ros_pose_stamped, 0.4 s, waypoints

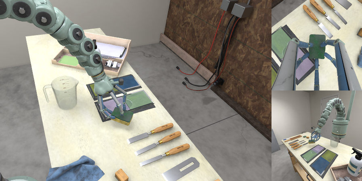R 663 -113 90, 32 -30 -90, -93 5 -35, 54, tips 0 -32 192, 30 -10 191, 20 28 192, -20 27 192, -32 -11 192. Camera 391 -712 792, 39 65 -65, 89 -45 9
pose: {position: {x: 0.6632, y: -0.1132, z: 0.0898}, orientation: {x: -0.651, y: 0.725, z: -0.225, w: 0.022}}
gripper: {position: 0.0545}
thumb: {thumb_x: 0.0000, thumb_y: -0.0318, thumb_z: 0.1916}
index: {index_x: 0.0303, index_y: -0.0098, index_z: 0.1914}
middle: {middle_x: 0.0203, middle_y: 0.0280, middle_z: 0.1921}
ring: {ring_x: -0.0200, ring_y: 0.0275, ring_z: 0.1918}
little: {little_x: -0.0324, little_y: -0.0105, little_z: 0.1920}

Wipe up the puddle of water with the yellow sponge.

pose: {position: {x: 0.7113, y: -0.0513, z: 0.0764}, orientation: {x: -0.733, y: 0.638, z: -0.229, w: 0.054}}
gripper: {position: 0.0383}
thumb: {thumb_x: 0.0000, thumb_y: -0.0320, thumb_z: 0.1917}
index: {index_x: 0.0306, index_y: -0.0100, index_z: 0.1915}
middle: {middle_x: 0.0173, middle_y: 0.0240, middle_z: 0.1911}
ring: {ring_x: -0.0182, ring_y: 0.0257, ring_z: 0.1911}
little: {little_x: -0.0284, little_y: -0.0095, little_z: 0.1910}
